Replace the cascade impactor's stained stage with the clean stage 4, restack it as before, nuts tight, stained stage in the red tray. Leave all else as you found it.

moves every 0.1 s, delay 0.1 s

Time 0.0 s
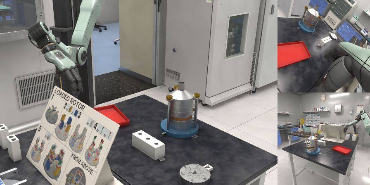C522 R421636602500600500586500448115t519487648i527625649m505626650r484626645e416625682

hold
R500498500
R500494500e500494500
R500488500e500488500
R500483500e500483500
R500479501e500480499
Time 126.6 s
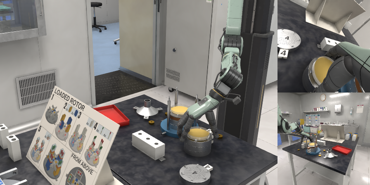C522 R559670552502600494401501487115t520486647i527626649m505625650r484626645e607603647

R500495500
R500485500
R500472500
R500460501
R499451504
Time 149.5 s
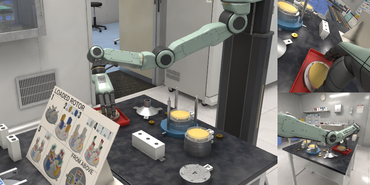C522 R463669621505600502528500404115t519487647i528625649m505626650r484626646e528623670

R499486499500517502500
R500496499500521502500
R500503499500522502500
R500509499500520502500
R500511500500515502500
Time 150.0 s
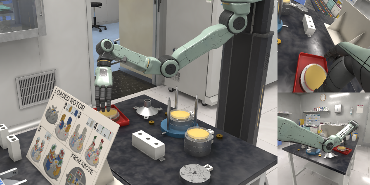C522 R463664621502600501493501400115t519487647i528625649m505626649r484626646e535636672

R500509500500509502500
R500505500500504501500
hold
hold
hold
hold
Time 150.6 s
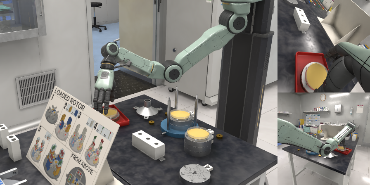C522 R462667620500600500481500402115t519487647i528625649m505626649r484626646e539643673

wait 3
R500507500499500500500t500508501i500493501m500496500r500497500
R499513500i500492501m500494500r500495500
R499514500t500506501m500494500
R499510500t500503501m500499501r500495500
R500509500t500500501m500497500
R500507500500499500500m500497500
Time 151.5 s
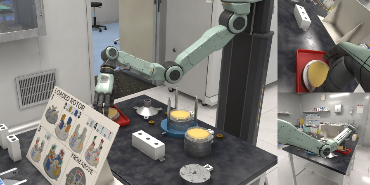C522 R462673620500600500481500402104t519495648i527617650m505620650r484620646e540645673

R500504500
R500501500
hold
hold
hold
Ri500497500m500498500r500499500
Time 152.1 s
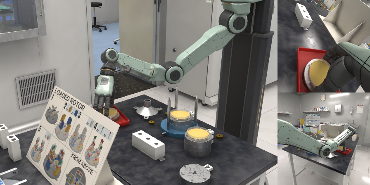C522 R462675620500600500482500402103t519495649i527617650m505617650r484618646e541645674

Rt500503499i500494500m500494500r500495500
Rt500507499i500491500m500491500r500492500
Rt500509499i500491500m500490500r500490500
Rt500510500m500490500r500490500
Rt500506500i500499500m500495500r500495500
Rt500504500i500498500m500501500r500495500
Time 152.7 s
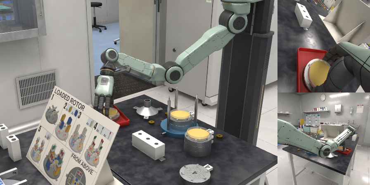C522 R462675620500600500482500402084t520503648i527607650m505606650r484605645e541645673

Rt500508501i500495501m500499500
Rt500511501i500493501m500497500
Rt500512501
Ri499493500
hold
hold
Ri500492500
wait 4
R500499500
R500495500
R500489500
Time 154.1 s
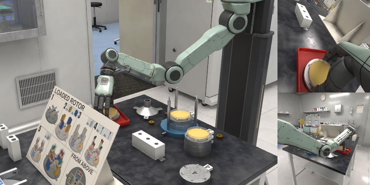C522 R462675620500600500482500402083t519505649i527607650m505606650r484601645e541645673

R501479500500501500500
R502470498500503500500
R507461491500505500500
R513458483500506500500
R520463473500507500500
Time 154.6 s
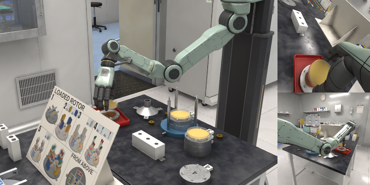C522 R463661619500600499477499403083t519504649i527607650m505606650r484601645e539642672

R526472465500507499500
R530482460500506499500
R531488458500505500500
R531493458500505500500
R532496458500505500500
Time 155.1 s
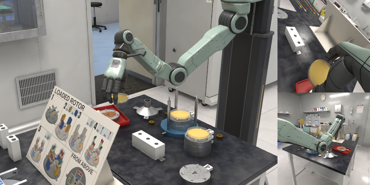C522 R478647600500600499466499406083t519505649i527607650m505606650r484601645e544643660

R532497457500505500500
R532496457500506500500
R532496458500506500500
R532496458500505500500
R532496458500505500500
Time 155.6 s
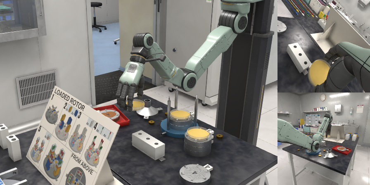C522 R496645576500600500455500411083t519505649i527607650m505606650r484601645e555645645

R532496457500505500500
R532497457499505500500
R532496458499505500500
R532496459500505500500
R532496458500506500500t502511500
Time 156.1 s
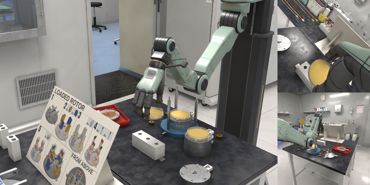C522 R513643553500600500446500416083t519505649i527607650m505606650r484601645e566643631

R532496457500506501500
R532497458500505501500
R532498458499505500500
R532501458499506500500
R531508459499507501500
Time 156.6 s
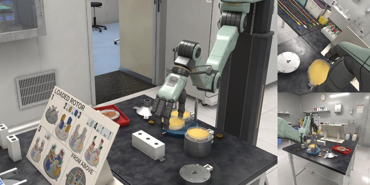C522 R531642529500600500437501422083t520505649i527607650m505606650r484601645e578635617

R529516461499507501500
R525528467499507500500
R519538474499507500500t499511500
R513546483499507500500
R508547490499506501500
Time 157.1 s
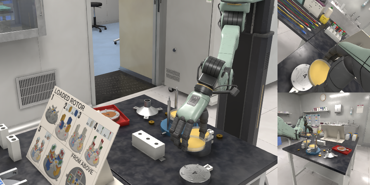C522 R546653510500600500427501431083t520505649i527607650m505606650r484601645e590629609

R503540496499505501500
R500528499
R499514501
hold
hold
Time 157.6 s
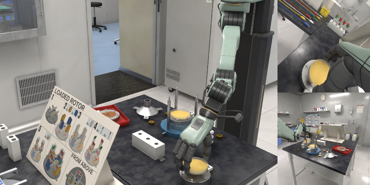C522 R549671507500600500423500437083t519505649i527607650m505606650r484601645e593633610

hold
R500501500
R500501498501500501500
R501501496501500502500
R502501495500500503500
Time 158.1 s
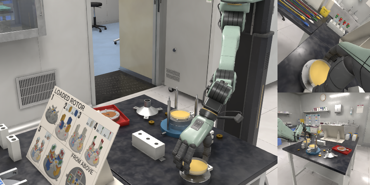C522 R548672507499600500423499437083t519505649i527607650m505606650r484601645e593633610

R501505498
R500505499
R500506500
R500505500
R500506501
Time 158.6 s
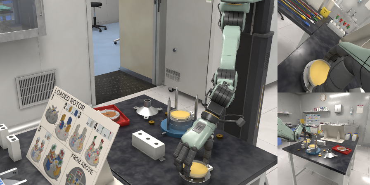C522 R549674505496600500423497437083t519505649i527607650m505606650r484601646e594633609

R500505500
R500503500
R500501500t502511500
hold
hold
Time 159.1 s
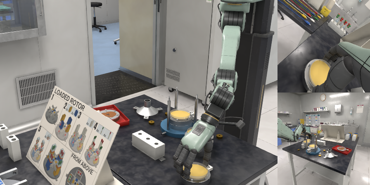C522 R549676505497600500423497437083t519504648i527607650m505606650r484601645e594633610

Rt501509501i499494500
Rt500504500i500497500m500499500
Rt499500500i501500500m500501500
Rt500499500i500501500r500501500
Rm500501500r500502500
Rt500499500i500501500m500501500
Rt500498500i500502500m500503500r500503500
Rt500495500i500506500m500506500r500507500
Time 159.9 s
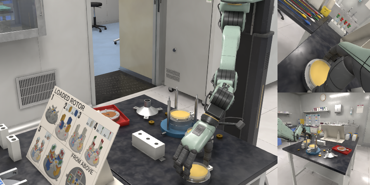C522 R549676505497600500423497437087t519502648i527608650m505608650r484603646e594633610

Rt501493500i500508500m500508500r500514500
Rt501491500i500509500m500510500r500514500
Rt501491500i500507501m500510500r500512500
Rt500492499i500505500m500509500r500510500
Rt500496499i500505499
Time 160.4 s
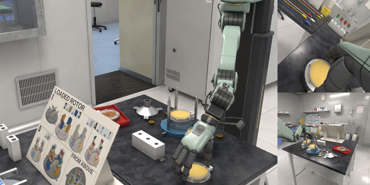C522 R549676505496600500423497437111t520491648i528620650m505621650r484620646e594633610

hold
hold
hold
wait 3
R500491500
R500480500
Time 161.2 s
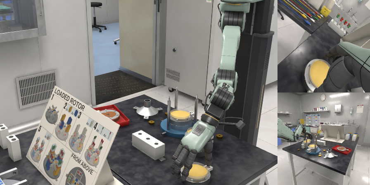C522 R549676505497600500423497437115t519487647i528625649m505626650r484627646e594633610

R500473500500506499500
R500473501499514499500
R500476500498519498500
R501481500498523498500
R500483500497524498500
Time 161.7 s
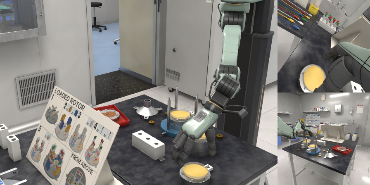C522 R549662505499600498410498456115t519487647i528625649m505626650r484627646e595626606

R501486499497522498500
R501490499498517498500
R500493500499512499500
R500497500500507500500
hold
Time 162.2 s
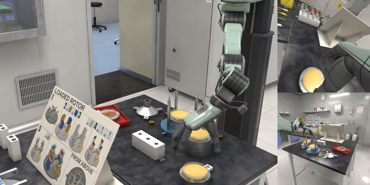C522 R549656505501600494401500488115t520487647i528625649m505626650r484627646e597612600

hold
hold
hold
R500505500e500506500
R500514500e500515500
R500521500e500521500
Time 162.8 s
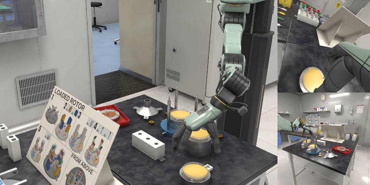C522 R549658505500600494401500489115t520487647i528625649m505626650r484627646e597611599

R500523500e500522500
R500521500e500521500
R500515500e499518500
R500507500
hold
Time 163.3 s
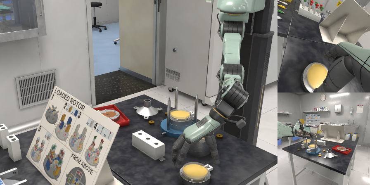C522 R549669505500600494401500489115t520487647i528625649m505626650r484627646e597623599

hold
hold
hold
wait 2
R499510501
R499520500
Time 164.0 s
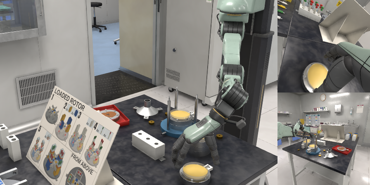C522 R549669505500600494401500489115t520487647i528625649m505626650r484627646e597623599

R500524500
R500521500
R500516500
R500510500
R500505500
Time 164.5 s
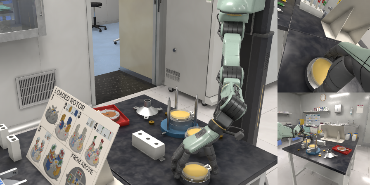C522 R549680505500600494401500489115t520487647i528625649m505626650r484627646e597625600

R500502500
hold
hold
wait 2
R500499500t500507502i500496501m500499500r500498500
Rt500510502i500492501m500495500r500495500
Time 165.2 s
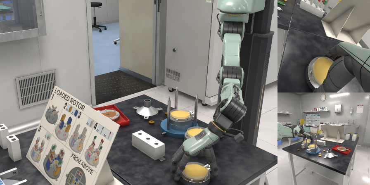C522 R549681505500600494401500489115t520487647i528625649m505626650r484627646e597625600

Rt500509501i500490501m500492500r500492500
Ri500495500m500490500r500491500
Rt500498500i500502500m500490500r500490500
Rt500509502i499496501m500501500r500496500
Rt500522502i499489501m501500500
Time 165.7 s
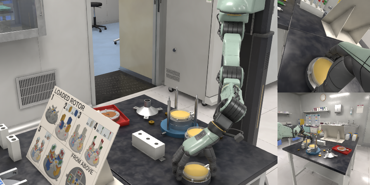C522 R549681505500600494401500489104t520494648i528618650m505616650r484615646e597625600

Rt500531502i499484502m501497500
Rt501526501m500493500
R500499500i499482502m500491501r500499500
hold
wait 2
R501499499
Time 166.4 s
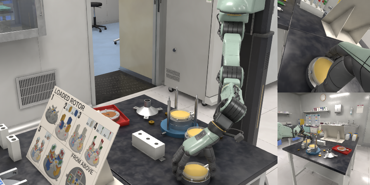C522 R549681505500600494401500489100t520499649i527617650m505618650r484613646e597625600

hold
hold
hold
R500498501
R500496501e499498501
R500492500e499492500
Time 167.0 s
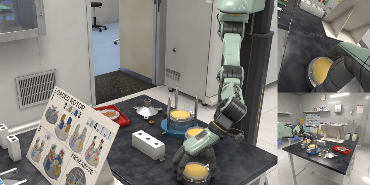C522 R549681504500600494401500489100t520499649i527617650m505618650r484613646e598625600

R500487500e499488500
R500484500e499485500
R500481500e499483500
R500477501e499484500
R500478501e499483501
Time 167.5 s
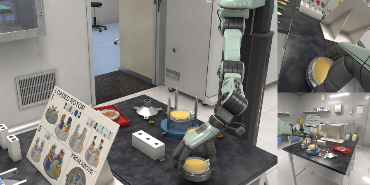C522 R549674504500600494401500489100t520499649i527617650m505618650r484613646e598618600

R500480500e499481500
R500482500e499482500
R500482500e500483500
R500484500e500483501
R500482500e500483500
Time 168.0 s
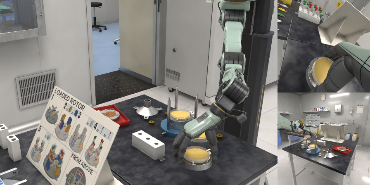C522 R549663504500600494401500489100t520499649i527617650m505618650r484613646e598609600

R500483501e500484501
R500482501e500482501
R500480500e499480500
R500480500e499481500
R500482500e500482500
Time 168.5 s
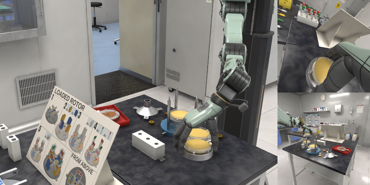C522 R549653504500600494401500489100t520499649i527617650m505618650r484613646e598599600

R500483500e500483500
R500484500e500484501
R500484501e500484501
R500482501e500482501
R500479500e500481500
